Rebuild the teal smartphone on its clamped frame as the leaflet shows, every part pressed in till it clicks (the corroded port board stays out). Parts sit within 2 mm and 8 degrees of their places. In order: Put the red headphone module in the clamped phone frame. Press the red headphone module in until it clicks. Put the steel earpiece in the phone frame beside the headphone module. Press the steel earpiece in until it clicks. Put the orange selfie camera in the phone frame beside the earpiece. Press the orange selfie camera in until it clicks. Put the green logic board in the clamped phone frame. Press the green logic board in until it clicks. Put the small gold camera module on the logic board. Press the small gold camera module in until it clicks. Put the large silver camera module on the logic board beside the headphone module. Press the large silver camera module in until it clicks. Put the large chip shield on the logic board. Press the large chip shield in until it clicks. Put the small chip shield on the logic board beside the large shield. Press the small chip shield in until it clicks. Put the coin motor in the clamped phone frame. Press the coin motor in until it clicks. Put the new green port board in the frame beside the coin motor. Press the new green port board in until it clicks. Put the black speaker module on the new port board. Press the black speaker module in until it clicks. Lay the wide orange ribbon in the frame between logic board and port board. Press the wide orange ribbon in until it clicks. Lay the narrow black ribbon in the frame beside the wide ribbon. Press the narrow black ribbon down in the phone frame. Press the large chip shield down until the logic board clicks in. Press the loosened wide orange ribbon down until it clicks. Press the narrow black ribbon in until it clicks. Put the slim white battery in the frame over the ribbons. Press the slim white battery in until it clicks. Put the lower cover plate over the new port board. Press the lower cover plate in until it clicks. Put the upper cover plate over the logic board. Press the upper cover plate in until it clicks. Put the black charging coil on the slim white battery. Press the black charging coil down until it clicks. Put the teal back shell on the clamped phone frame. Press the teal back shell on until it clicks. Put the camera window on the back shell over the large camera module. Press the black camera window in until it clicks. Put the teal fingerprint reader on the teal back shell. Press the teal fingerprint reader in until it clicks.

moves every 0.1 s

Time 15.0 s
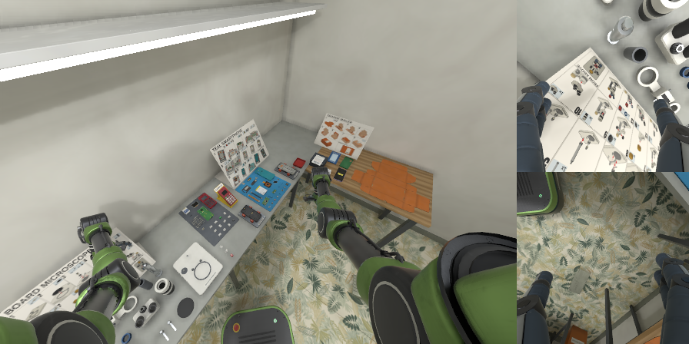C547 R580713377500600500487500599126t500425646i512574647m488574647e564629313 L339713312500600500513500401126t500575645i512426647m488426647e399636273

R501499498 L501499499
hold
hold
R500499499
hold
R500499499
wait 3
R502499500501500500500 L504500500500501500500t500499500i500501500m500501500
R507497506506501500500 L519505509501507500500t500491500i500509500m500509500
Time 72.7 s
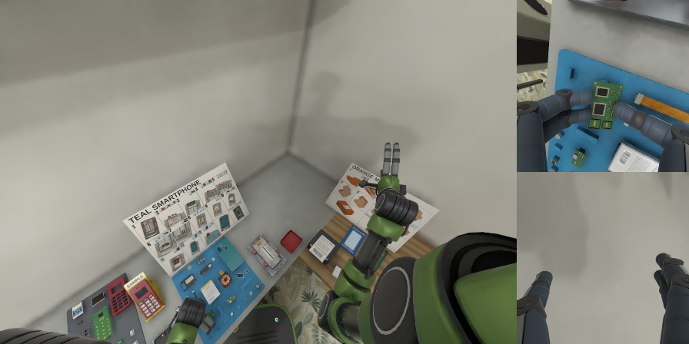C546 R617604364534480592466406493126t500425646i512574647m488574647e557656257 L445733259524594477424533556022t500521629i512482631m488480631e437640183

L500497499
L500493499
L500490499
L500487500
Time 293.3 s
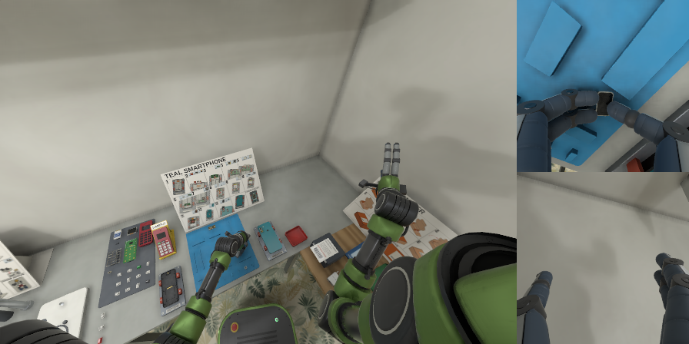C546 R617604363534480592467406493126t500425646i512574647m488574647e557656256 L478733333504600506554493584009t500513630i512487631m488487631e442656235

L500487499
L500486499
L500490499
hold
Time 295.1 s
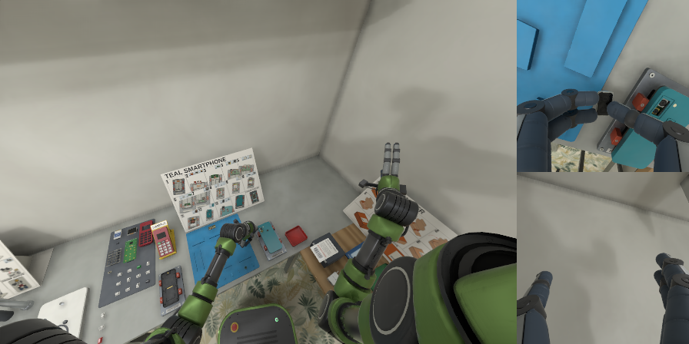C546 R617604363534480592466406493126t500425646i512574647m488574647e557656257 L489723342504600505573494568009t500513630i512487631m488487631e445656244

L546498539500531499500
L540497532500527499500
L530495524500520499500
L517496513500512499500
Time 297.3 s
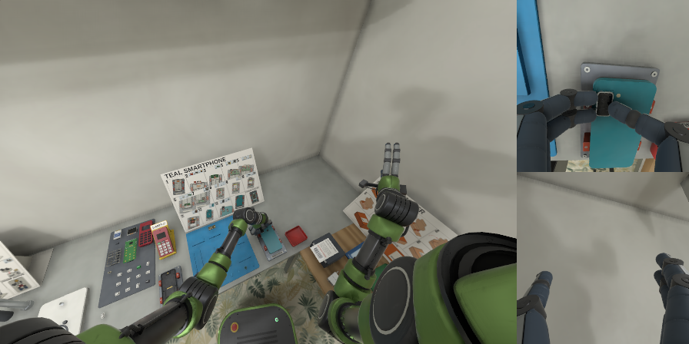C547 R617604363534480592467406493126t500425646i512574647m488574647e557656256 L503725353507600502591493541013t500515630i512485631m488485631e454650266

hold
Lt500501500
L499498499t500502500i500498500m500498500
L499494499
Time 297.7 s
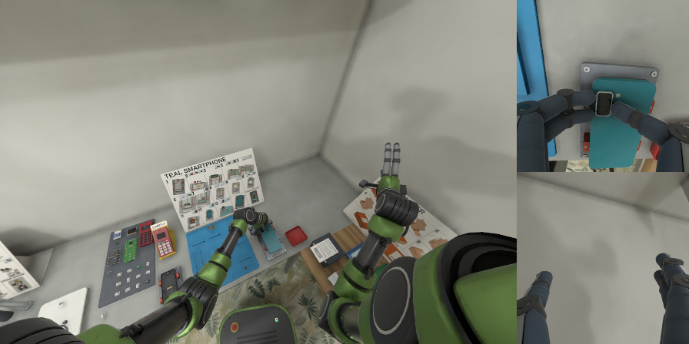C547 R617604363534480592467406493126t500425646i512574647m488574647e557656256 L503725353507600502591493541018t500518630i512482631m488483631e454650266

L499490499
L499491499
L499494499
hold
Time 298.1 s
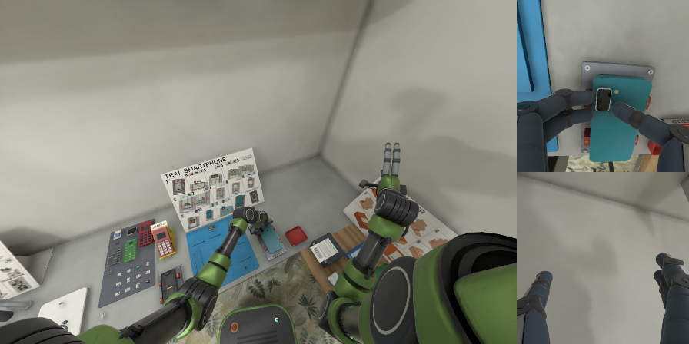C547 R617604363534480592467406493126t500425646i512574647m488574647e557656256 L503723353507600502591493541020t500519630i512482631m488482631e454650265

hold
hold
L494500497495500512500
L490501495491500522500
L490502495492500521500
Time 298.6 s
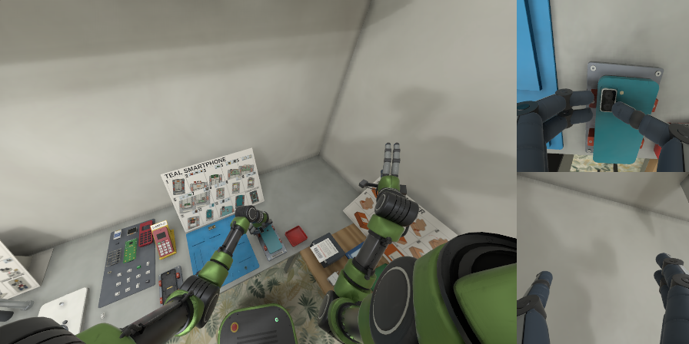C546 R617604363534480592466406493126t500425646i512574647m488574647e557656256 L502723352496600498591504541020t500519630i512481631m488482631e456649268

L494504497
L497506498
L498507499
L498508498
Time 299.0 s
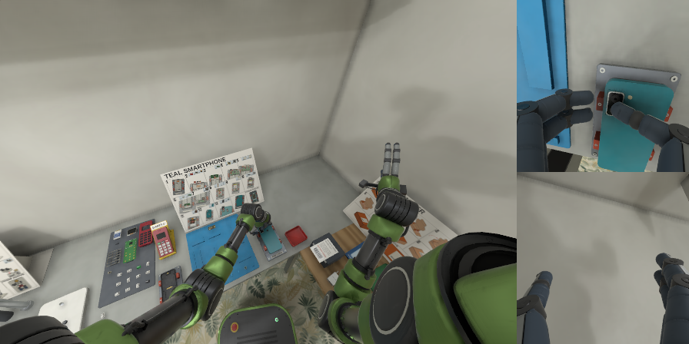C546 R617604363534480592467406493126t500425646i512574647m488574647e556656256 L500724352486599494590515541019t500518628i512481631m488482631e458648271

L498509498t500502501
hold
Lt500504503
hold
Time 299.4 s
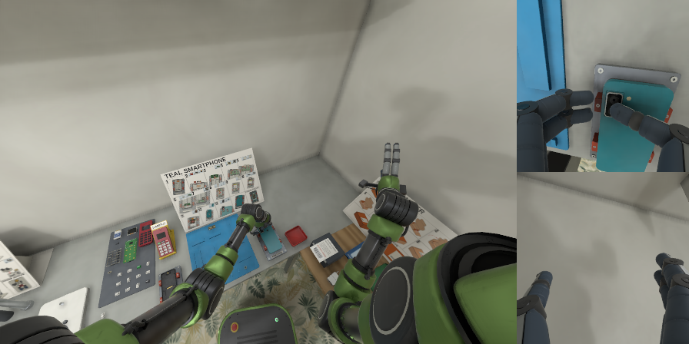C546 R617605363534480592467406493126t500425646i512574647m488574647e556656257 L500725352486599494590515541018t500516627i512481631m488482631e458647271

Lt500505505
L497506498499500501500
Lt500506506
Lt500507506
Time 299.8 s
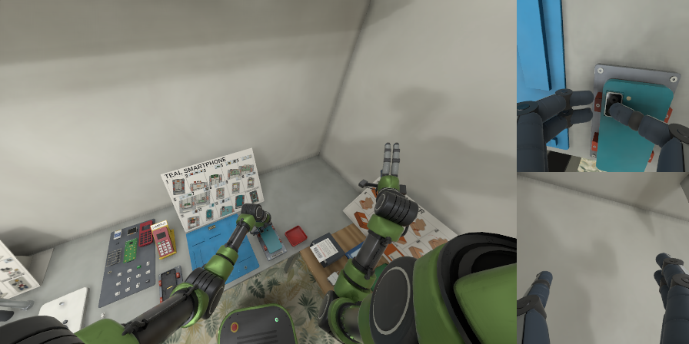C546 R617604364534480592467406492126t500425646i512574647m488574647e556656257 L501725353486599494590515541017t500516627i512481631m488482631e458647272

L496506497
Lt500508506
Lt500509507
hold
L497501498t500510507
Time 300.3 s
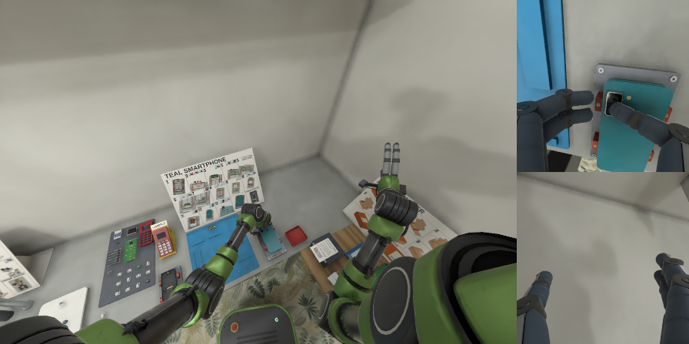C546 R617604364534480592467406492126t500425646i512574647m488574647e557656257 L501724353486599494590515541018t500517628i512481631m488482631e458647272

L497490498
L495486492500501500500t500501501i500502499m500502499
L493489482501503498500t500493496i500506498m500505498
L487496466502507496500t500484490i500509496m500509496
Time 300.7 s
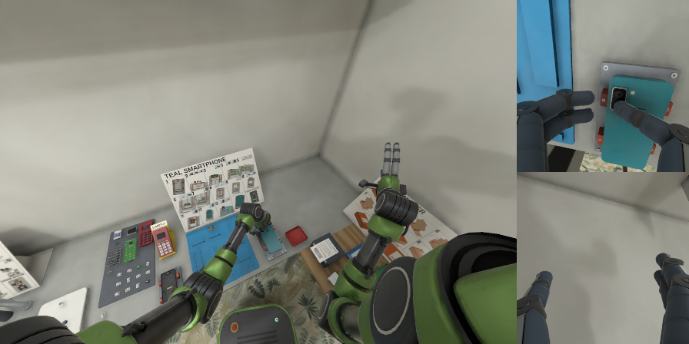C547 R617605363534481592467406493126t500425646i512574647m488574647e557656256 L499721349486599494591515539018t500519631i512483630m488483630e457649267

L481501449502510493500t500485490i500510495m500510495
L477502438503513491500t500500501i500500501m500500501
L475502433503514490500t500507505i500496503m500496503
L474502432503515490500
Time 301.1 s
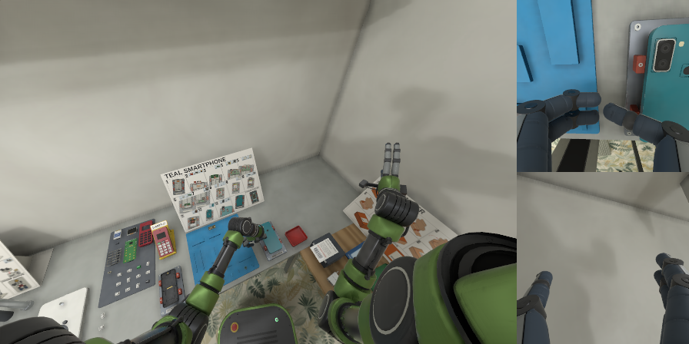C546 R617604363534480592467406492126t500425646i512574647m488574647e557656256 L493722332495600499596505527006t500511627i512488629m488488629e447655247

L475501432502515490500
L478505439501513491500
L482512451501511492500
L488514467500507495500
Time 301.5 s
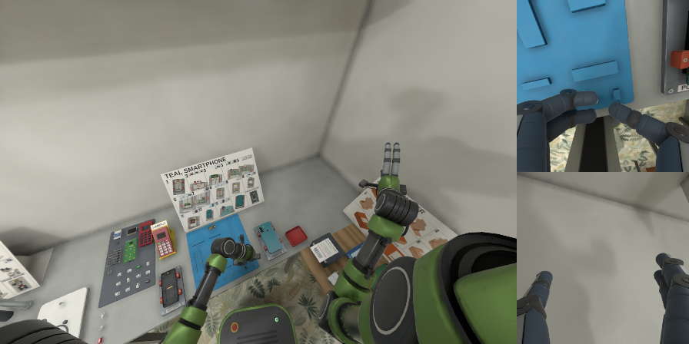C546 R617604363534480592466406492126t500425646i512574647m488574647e557656257 L485724311506600501599494512012t500515629i512486630m488486630e440656227

L493510482
hold
hold
hold
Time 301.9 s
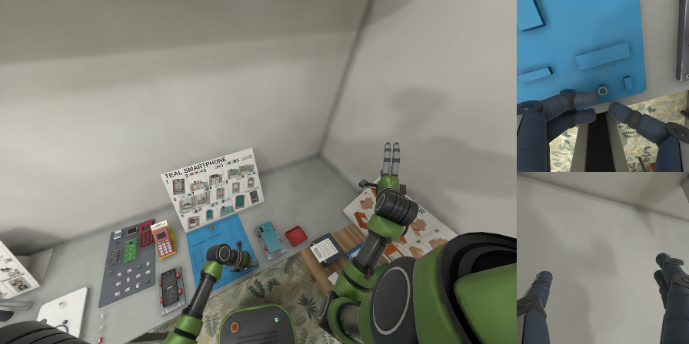C546 R617604364534480592466406493126t500425646i512574647m488574647e557656257 L483726307508600501599492509012t500515629i512486630m488486630e439655223

L500500499
L500501499
L500507499
L500514499
L499516499
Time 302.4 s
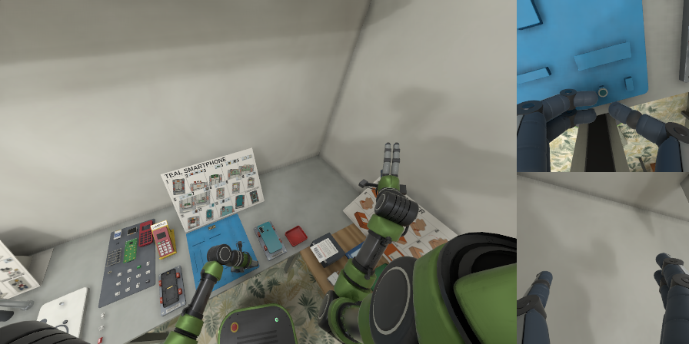C546 R617604363534480592466406493126t500425646i512574647m488574647e557656257 L484728307508600501599492509012t500515629i512486630m488486630e439655224

L499514499
L499509499
L500506499
hold
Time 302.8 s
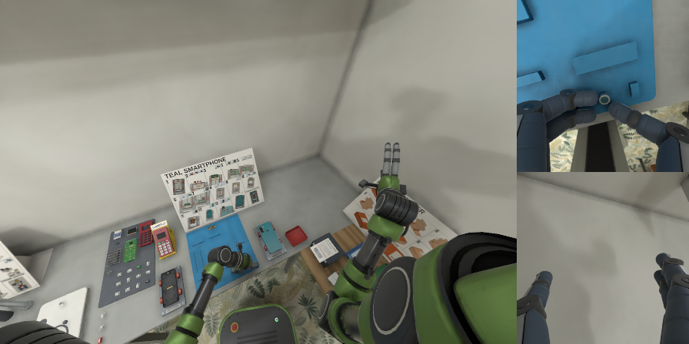C546 R617604363534480592467406493126t500425646i512574647m488574647e557656257 L483732307508600501599492509012t500515629i512486630m488486630e439656224

hold
hold
Lt500496500i500504500m500504500
Li500505500m500505500
Lt500495500i500505500
